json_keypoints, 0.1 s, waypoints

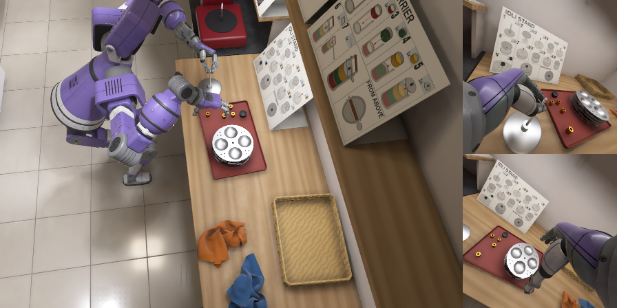R 419 -348 327, 0 0 -100, 100 0 0, 96, tips 15 -12 123, 21 106 124, 4 106 125, -13 107 122. L 490 -5 131, -4 -86 -51, -100 5 0, 2, tips 15 -38 124, 21 -55 126, 5 -54 125, -12 -49 122. Base. Camera 245 -1101 1551, 16 41 -90, 97 -22 7
{"right": {"points": [418.5, -347.7, 446.7, 360.6, -347.6, 326.7, 476.6, -347.7, 326.7], "thumb": [14.9, -12.0, 123.1], "index": [21.1, 105.6, 124.2], "middle": [3.9, 106.3, 125.3], "ring": [-12.5, 106.7, 121.6]}, "left": {"points": [495.4, 97.7, 192.7, 479.2, -4.5, 130.9, 500.9, -5.7, 130.9], "thumb": [15.1, -37.6, 124.4], "index": [21.0, -54.8, 126.3], "middle": [4.5, -54.0, 125.1], "ring": [-12.4, -48.8, 121.9]}, "base": [0.0, 0.0, 0.000]}

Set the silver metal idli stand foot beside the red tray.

{"right": {"points": [418.7, -347.7, 446.5, 360.7, -347.7, 326.5, 476.7, -347.7, 326.5]}, "left": {"points": [494.7, 98.2, 190.1, 479.2, -4.2, 128.5, 500.9, -5.3, 128.6], "thumb": [13.9, -37.1, 124.4], "index": [19.9, -55.8, 126.4], "middle": [3.4, -53.9, 125.1], "ring": [-12.4, -50.3, 121.8]}}
